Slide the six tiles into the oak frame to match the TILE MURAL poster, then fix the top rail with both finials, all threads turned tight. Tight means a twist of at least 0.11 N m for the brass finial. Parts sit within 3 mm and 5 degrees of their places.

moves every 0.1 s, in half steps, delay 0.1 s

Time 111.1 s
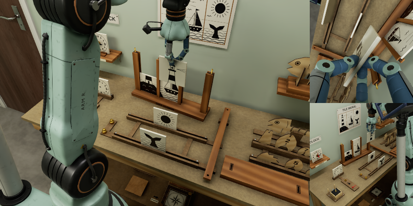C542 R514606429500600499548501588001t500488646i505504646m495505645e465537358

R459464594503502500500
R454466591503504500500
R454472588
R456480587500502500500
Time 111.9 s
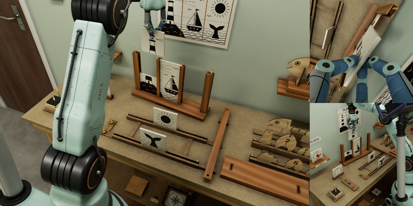C542 R497600467501600499550500586001t500488646i505504646m495505645e470553386

R480524553
R485522539
R491514524
R495506514
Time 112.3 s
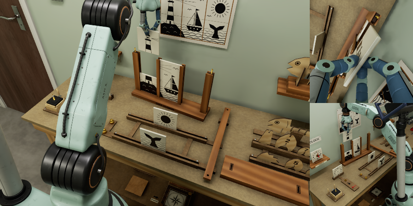C542 R494604476500600500551500586001t500488646i505504646m495505645e470560394

R499502506
hold
hold
hold
R499502498
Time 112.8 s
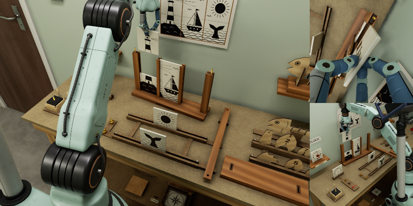C542 R494605477500600500551500586001t500488646i505504646m495505645e470561395

R497506500
R497508500498498501500
R497508500
R499510498
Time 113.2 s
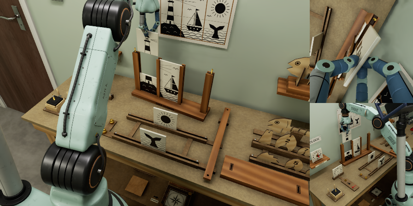C542 R493607477499600499550501586001t500488646i505504646m495505645e470561395

R499510498499500498500
R500508500
R500510500
R500510500
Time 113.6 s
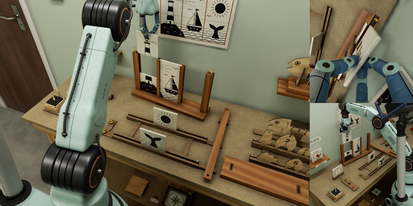C542 R493609476500600498550501586001t500488646i505504646m495505645e470561395

R500510500
R500510500
R500506500
hold
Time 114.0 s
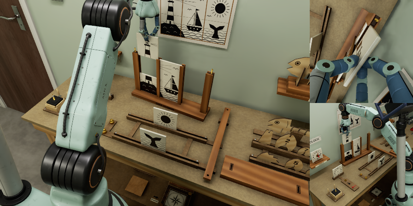C542 R493611476500600498550501586001t500488646i505504646m495505645e469560394

hold
R500512500
R500528500
R499548498
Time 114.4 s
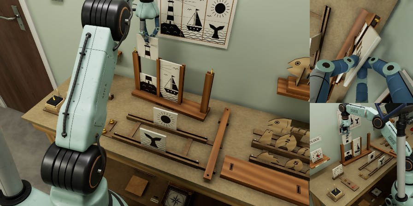C542 R493614476500600498550501586001t500488646i505504646m495505645e469560394

R499562498
R500568500
R500566500
R500552500
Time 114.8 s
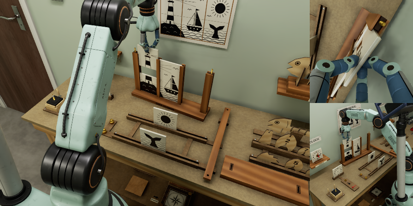C542 R493628476500600498550501586001t500488646i505504646m495505645e469560394

R500536500
R499526498
R500518500
R500510500
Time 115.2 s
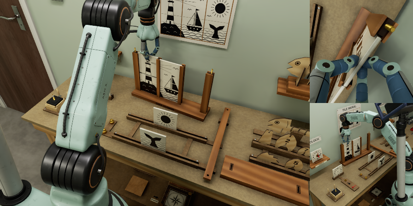C542 R493635476500600498550501587001t500488646i505505646m495505645e470560394

R500504500
hold
R500500500
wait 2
Rt500514493i484490489m515491490
Rt500499500i499500500m501500500
Rt500498500i502501500m498501500
R500502500t500496500i503502500m497502500
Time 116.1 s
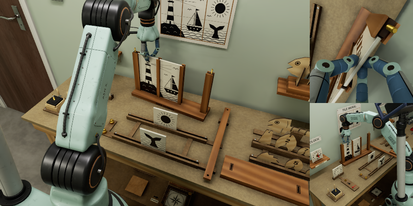C542 R493635476500600499550501587005t500486647i506506647m493506646e470560394

Rt500494499i509504499m493503500
Rt500493500i509504500m493503501
Rt500498500i508503500m493502501
hold
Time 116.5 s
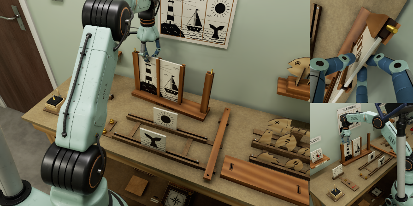C542 R493636476500600499550501587020t500479646i515510646m486509646e470560394

R500494500i502500500
R500482500
R500462497
R500438497
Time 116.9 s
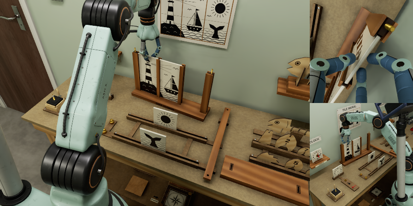C542 R493631476500600499550501587022t500481646i516510646m484509646e470560394

R501424482500498500500m499501500
R500426454
R502450428500496500500t500499500i501500500
R503488409
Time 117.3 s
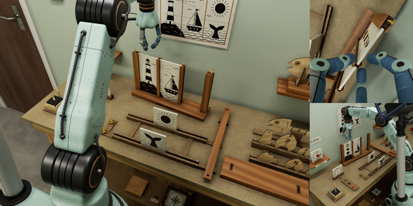C542 R493617467500600499548501587022t500481646i517510646m484510646e468551385

R503514399498498501500m499500500
R502524400498498501500
R503526399500498500500t500499500i501501500m499501500
R503528399500498500500
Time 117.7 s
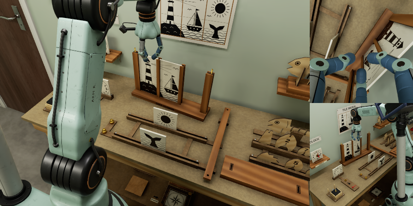C542 R494621446500600500547500588024t500480646i517510646m483510646e464540366

R503528399500498500500t500499500i501501500m499501500
R502528400
R502528400497496500500t500499500i501501500m499500500
R503528399
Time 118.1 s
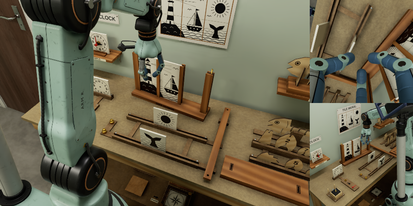C542 R494628423500600500545500589026t500479646i518511646m482511646e459534350

R503528402500498500500t500499500m499500500
R503530402500498500500i501500500
R502538408t500499500m499501500
R502550420499498498500i501500500
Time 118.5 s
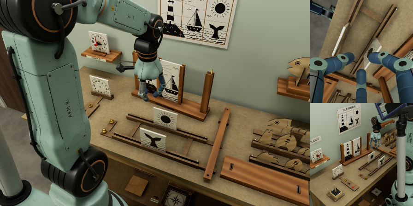C542 R494635402500600500544500590028t500478646i519511646m481511646e452532337

R502560440499496498500
R501568459
R502564476
R501548489
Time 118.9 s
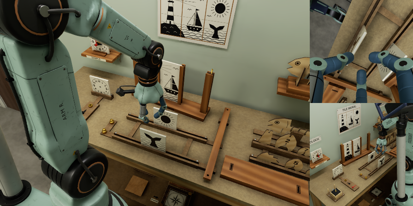C542 R495649392500600500542500591029t500477646i520511646m481512646e452532339

R499532496500498500500
R499520498
R500510500
hold
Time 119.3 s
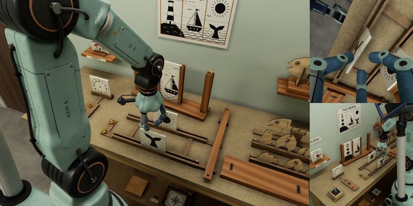C542 R495654391500600500541500591029t500477646i520511646m481512646e454532341

hold
R504508499
R509516496
R514524495
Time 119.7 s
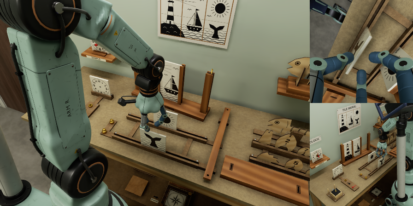C542 R495656391500600500541500591029t500477646i520511646m481512646e455533343

R514528495
R509532496
R506530498
R502524499
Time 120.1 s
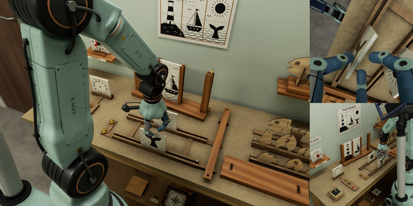C542 R498662390500600500541500591029t500477646i520511646m481512646e459534348

R500518500t500505500i496498500m503498500
R500512500
Rt500505500i496498500m504498500
Rt500505500i496498500m504498500
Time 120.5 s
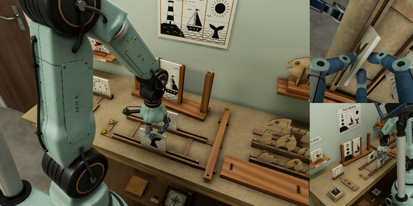C542 R498665390500600500541500591022t500482647i516510647m483510646e461534350

Rt500505500i496498500m504498500
Rt500505500i496498500m504497500
Rt500505500i496497500m504497500
Rt500501500i496497500m504497500
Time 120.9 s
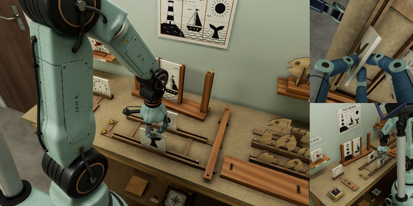C542 R498665390500600500541500591013t500487647i513508647m487508647e461534350

Rt500499500i500499500m504497500
Ri501500499m505497499
R500502500m505497499
Rt500502499i498499499m501499499
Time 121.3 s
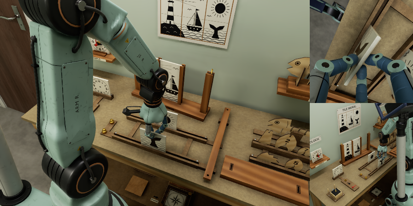C542 R498665390500600500541500591010t500485647i512507646m491506647e461534350

Rt500513494i486492493m511492493
Rt500522488i475486484m522486483
Rt500527482i471482476m528482474
R500496500i476483479m526482476
